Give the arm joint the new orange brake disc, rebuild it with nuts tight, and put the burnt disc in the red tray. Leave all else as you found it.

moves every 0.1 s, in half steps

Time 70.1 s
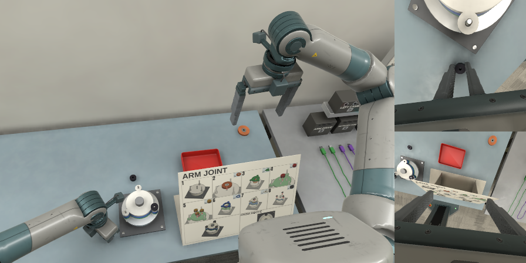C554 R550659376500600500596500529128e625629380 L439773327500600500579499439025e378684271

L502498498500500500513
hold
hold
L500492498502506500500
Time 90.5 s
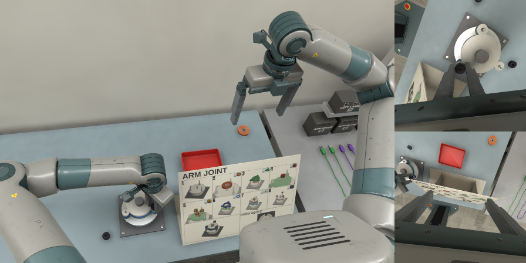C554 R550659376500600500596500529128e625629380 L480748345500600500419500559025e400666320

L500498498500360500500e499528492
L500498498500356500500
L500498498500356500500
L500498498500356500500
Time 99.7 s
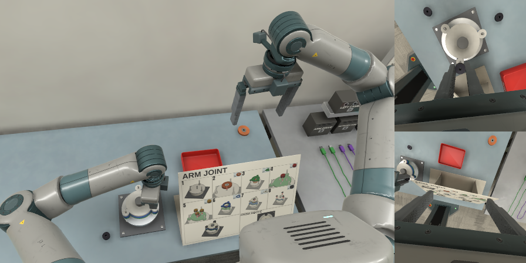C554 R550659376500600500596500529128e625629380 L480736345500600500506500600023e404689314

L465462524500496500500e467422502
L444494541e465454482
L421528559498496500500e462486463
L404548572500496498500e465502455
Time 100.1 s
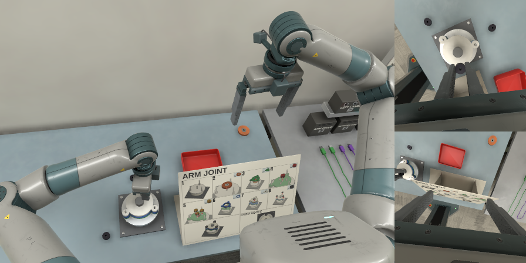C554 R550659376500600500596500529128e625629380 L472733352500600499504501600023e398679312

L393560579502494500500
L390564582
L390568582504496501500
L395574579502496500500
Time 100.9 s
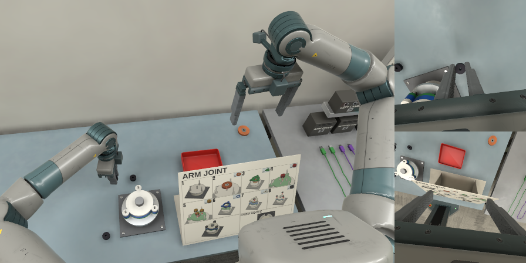C554 R550659376500600500596500529128e626629380 L439761376501600498498502600023e395686304

L488576508
L498552500
L502528498
hold
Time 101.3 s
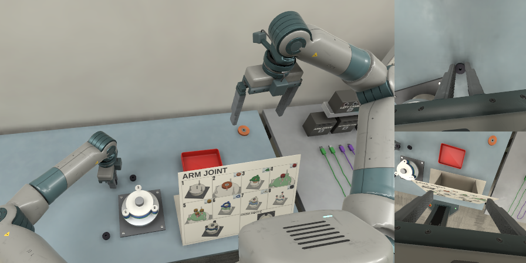C554 R550659376500600500596500529128e626629380 L438772377500600500498500600023e396691304

hold
hold
L500500498500500500515
hold
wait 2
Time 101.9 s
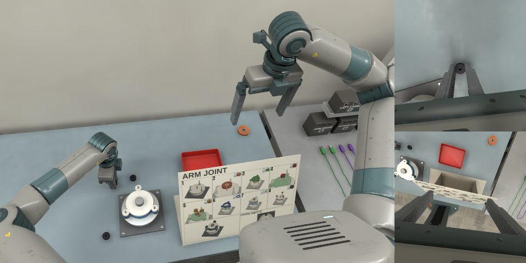C554 R550659376500600500596500529128e626629380 L438772377500600500498500600023e397691304

hold
hold
hold
hold
L502490498
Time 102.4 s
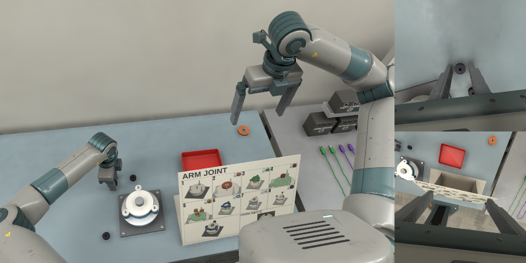C554 R550659376500600500596500529128e626629380 L438773377500600500498500600038e397691304

L502476498
L500450498e492474509
L500420498e486458510
L500392498
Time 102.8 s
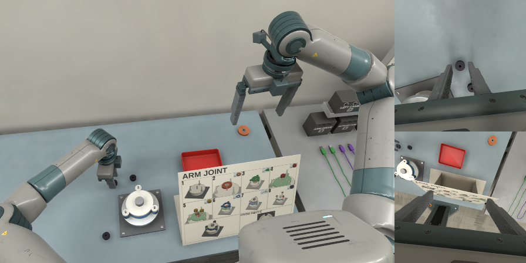C554 R550659376500600500596500529128e626629380 L438766377500600500498500600038e395688304

L502372498
L508370491500504500500
L520380479498508500500
L538404460498514500525
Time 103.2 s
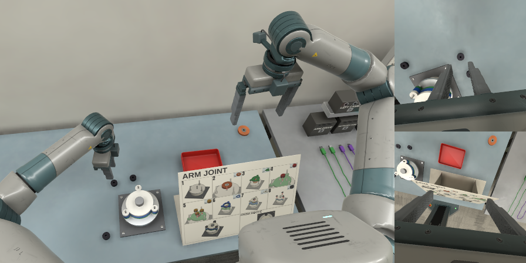C554 R550659376500600500596500529128e626629380 L439747377500600501499499600038e392678305

L561430440498520500500
L579456421498528500540
L593472409498532500525
L596482405498534500534
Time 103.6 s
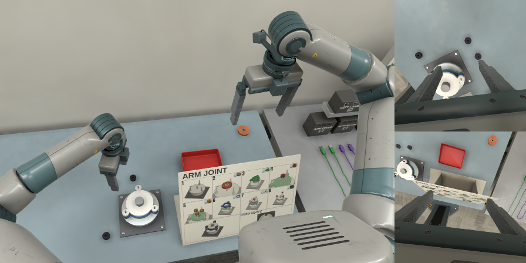C554 R550659376500600500596500529128e625629380 L449736367500600500511500599089e391675305

L593486409498532500500e511504516
L579496422498526500500
L559510443498520500500
L537538464498512498500
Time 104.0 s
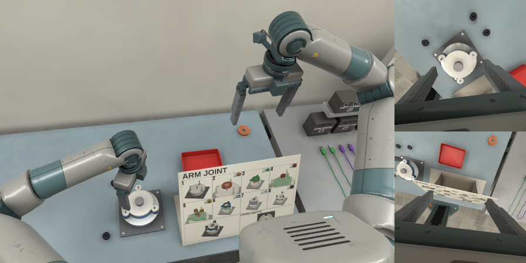C554 R550659376500600500596500529128e625629380 L465734352499600501530500595114e393676307

L518570481
L508594491
L503600496500502500500
L501588496
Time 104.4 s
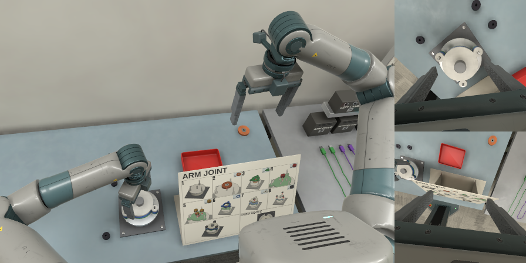C554 R550659376500600500596500529128e625629380 L467748350500600499532500595114e395685305

L501564496
L500540498
hold
hold
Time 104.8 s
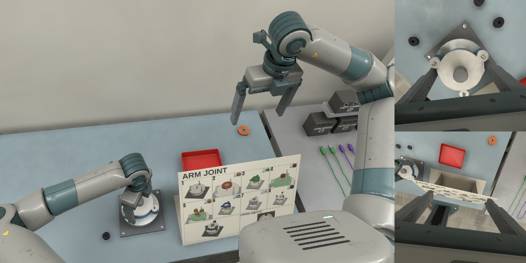C554 R550659376500600500596500529128e625629380 L467757349500600500533500594114e396689304

hold
hold
L500498498500500500460
L500498498500500500460
L500498498500500500460
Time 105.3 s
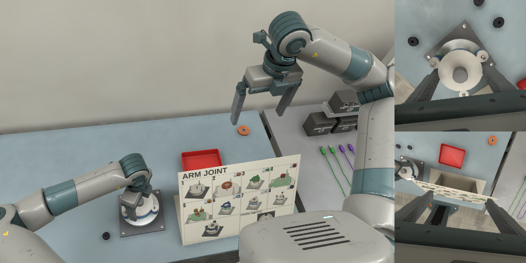C554 R550659376500600500596500529128e625629380 L467757349500600500533500594094e396690304

L500498498500500500490
L500492498500500500490
L500478498500500500490
L500462498e496476510
L502444498
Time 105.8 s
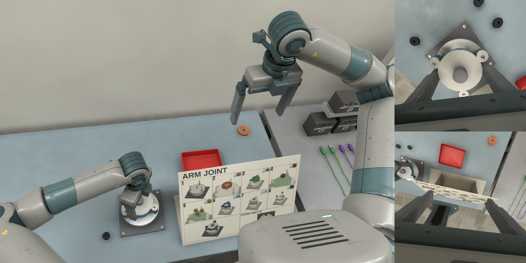C554 R550659377500600500596500529128e625629380 L467754349500600500533500594094e395688304

L502430498
L502426498
L496426499
L486430500
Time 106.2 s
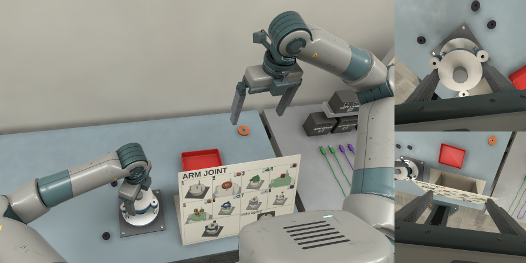C554 R550659376500600500596500529128e626629380 L467743349500600500533500594094e394682306

L466446498
L440474497
L415502497
L399522498
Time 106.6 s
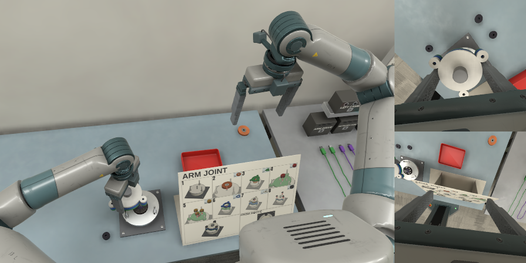C554 R550659376500600500596500529128e626629380 L456739350500600500533500594094e389678301

L389532499e453492421
L386534500e457488423
L387536498e462490426
L387538498e469494432
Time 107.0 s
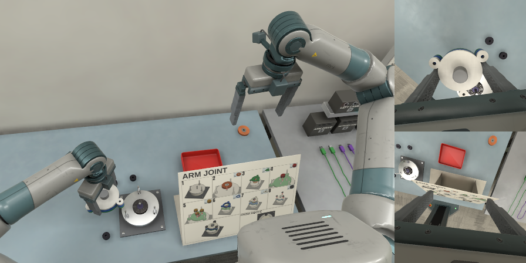C554 R550659376500600500596500529128e626629380 L436747350500600499533500594094e381677287

L393546497e476496441
L401558499
L419574498
L439586499
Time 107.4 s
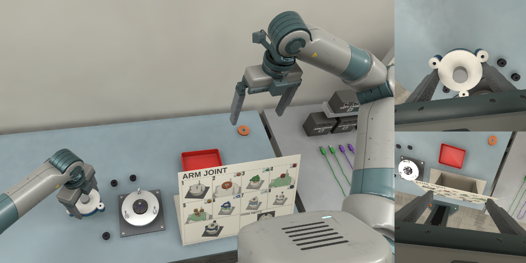C554 R550659376500600500596500529128e626629380 L420758350500600499533500594094e378677277

L464584498
L484568497
L496548499
L502532498
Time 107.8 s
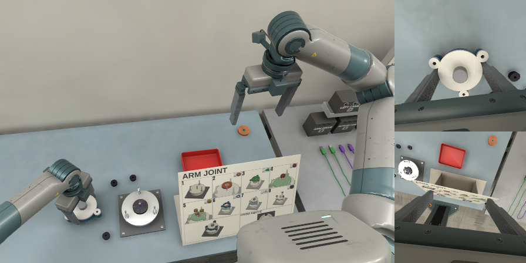C554 R550659376500600500596500529128e626629380 L416771350500600500533500594094e379682276

L502518498
L504508499
hold
hold
hold
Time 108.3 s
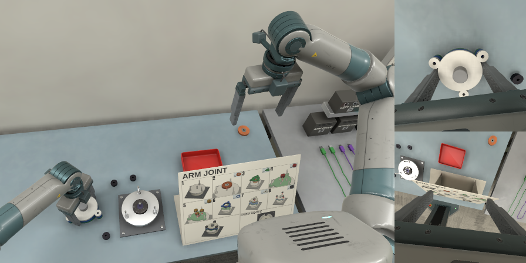C554 R550659376500600500596500529128e625629380 L416773350500600500533500594094e380684276

L502500498500500500518
hold
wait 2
L500496498
L500484498
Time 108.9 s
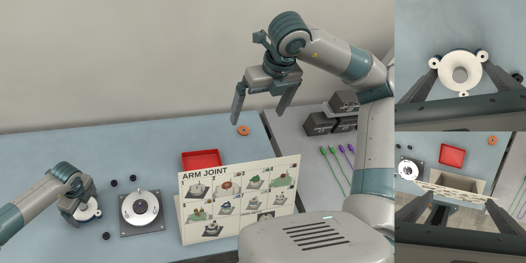C554 R550659376500600500596500529128e625629380 L416773350500600500533500594112e380684276

L500468498
L502440498
L502414498
L502390498e486452502
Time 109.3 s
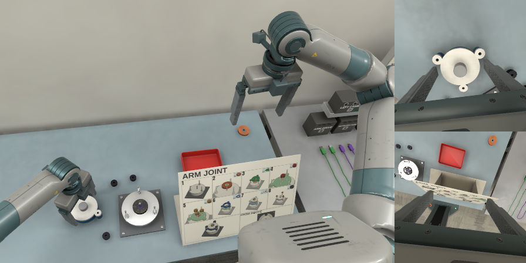C554 R550659376500600500596500529128e625629380 L416765350500600500533500594112e378681275

L504378499e487446506
L516378499
L535388498
L565414497
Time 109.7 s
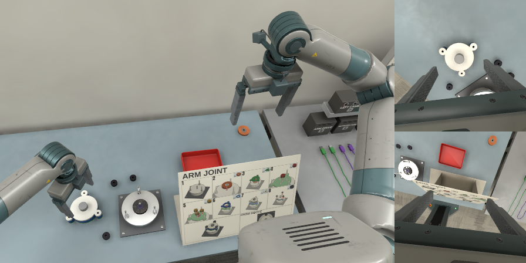C554 R550659376500600500596500529128e625629380 L418745350500600500533500595112e376672276

L596440497500500500479
L620464497
L635478497498500500476
L641484496e546518595
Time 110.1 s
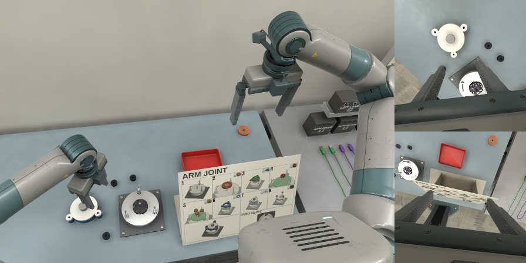C554 R550659376500600500596500529128e625629380 L434737350500600501533500595076e380673286

L641486496e554518599
L633488497e556516595
L616492496
L588506495
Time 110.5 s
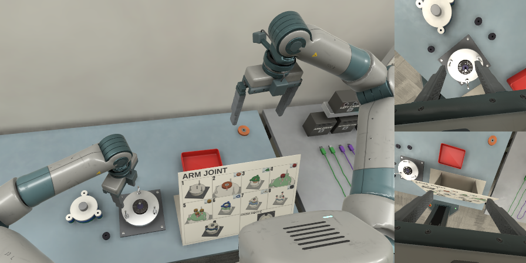C554 R550659376500600500596500529128e625629380 L459735350500600500533500595070e389676302

L560526496
L531560497
L513588498
L505602497
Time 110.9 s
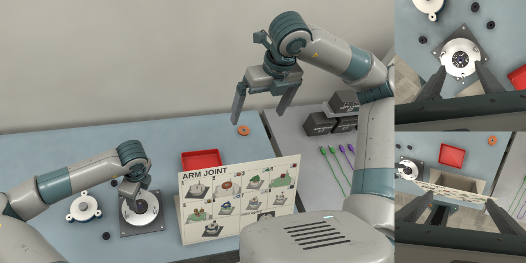C554 R550659376500600500596500529128e625629380 L467743350500600499533501595070e394682307

L501600496
L500578498
L500554498
L500528498
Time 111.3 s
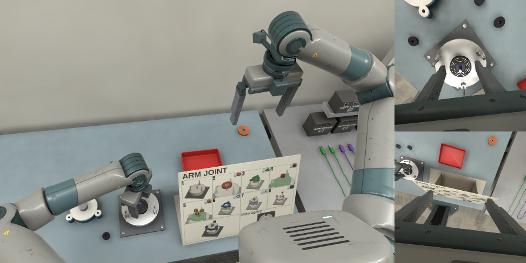C554 R550659376500600500596500529128e625629380 L467758349500600499533501595070e396690304

hold
hold
hold
hold
hold
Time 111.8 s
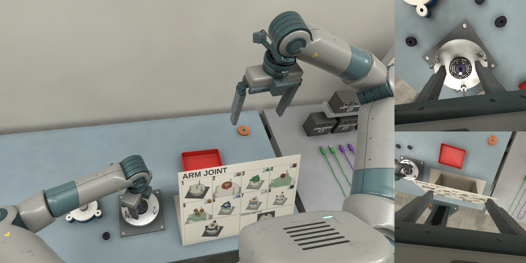C554 R550659376500600500596500529128e625629380 L467760349500600499533501595070e396691303

R500500498500500500474 L500498498502500500460
R503510505500502500500e507498497 L500498498502500500460
R507526516500506500460e522490490 L500496498500500500460
R514552535500514500500e542488483 L500484498500500500490e499486508
